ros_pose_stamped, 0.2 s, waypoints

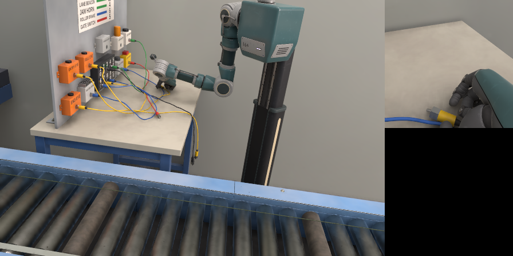R 171 -545 854, 4 -55 -83, -100 -8 1, 13, tips 17 27 106, 17 66 108, 6 44 74, -10 40 66, -21 40 59. Base. Camera 1139 989 1486, -56 -71 -43, -81 58 9
pose: {position: {x: 0.1714, y: -0.5450, z: 0.8538}, orientation: {x: 0.706, y: -0.647, z: 0.210, w: 0.197}}
gripper: {position: 0.0126}
thumb: {thumb_x: 0.0172, thumb_y: 0.0274, thumb_z: 0.1065}
index: {index_x: 0.0173, index_y: 0.0663, index_z: 0.1078}
middle: {middle_x: 0.0064, middle_y: 0.0435, middle_z: 0.0739}
ring: {ring_x: -0.0101, ring_y: 0.0400, ring_z: 0.0661}
little: {little_x: -0.0213, little_y: 0.0395, little_z: 0.0593}
base: {forward: 0.0000, left: 0.0000, turn_left: 0.000}

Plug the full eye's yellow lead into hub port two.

pose: {position: {x: 0.1641, y: -0.5460, z: 0.8532}, orientation: {x: 0.690, y: -0.664, z: 0.205, w: 0.202}}
gripper: {position: 0.0121}
thumb: {thumb_x: 0.0167, thumb_y: 0.0278, thumb_z: 0.1065}
index: {index_x: 0.0172, index_y: 0.0661, index_z: 0.1078}
middle: {middle_x: 0.0064, middle_y: 0.0436, middle_z: 0.0740}
ring: {ring_x: -0.0102, ring_y: 0.0400, ring_z: 0.0662}
little: {little_x: -0.0211, little_y: 0.0395, little_z: 0.0593}
base: {forward: -0.0001, left: 0.0001, turn_left: 0.000}
